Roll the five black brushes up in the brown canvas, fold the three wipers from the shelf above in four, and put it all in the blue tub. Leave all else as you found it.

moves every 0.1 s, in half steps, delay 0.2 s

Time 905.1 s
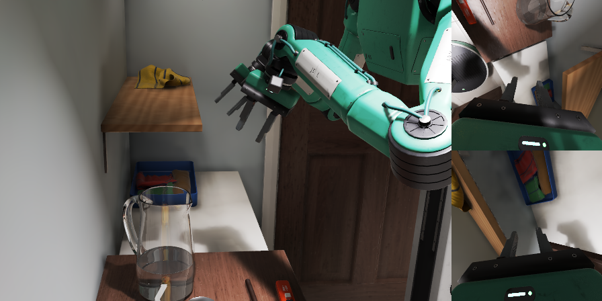C517 R500575596429570492571570490040e594581660 L516570507461591517415458533041e577548419

R502460502e498460500 L502458502e500460502
R502460500e498460500 L502458502e500460502
R502460500e498460498 L502460500e500460500
R502460500e498460498 L502460500e500460500
R502458500e498460500 L502460500e500460500
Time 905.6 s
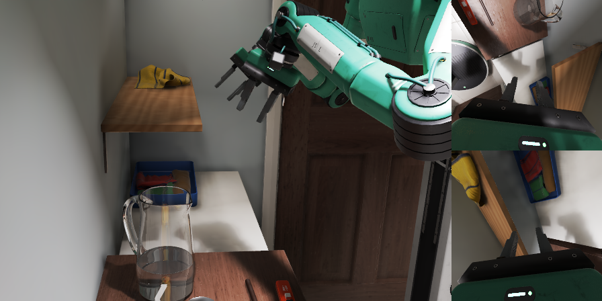C517 R500564596430571492571570490040e594569660 L516559507461591517415458533041e577537419

R502462500e500460500 L502462500e502460500
R504472500e506460501 L502472500e506464501
R504482500e504474500 L502482500e504476500
Re500492498 L504492500
hold
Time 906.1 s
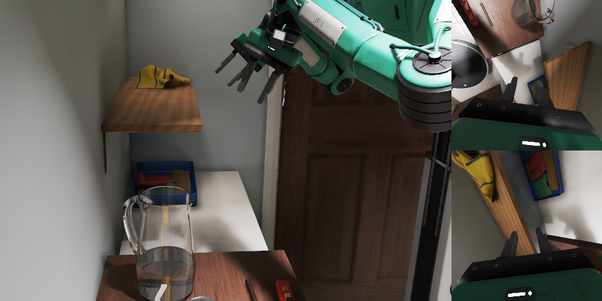C517 R500554596430571492571570490040e595558660 L516549507461591517415458533041e577526419

hold
hold
R502496500
R502494502498502500500
R495492505496504498500
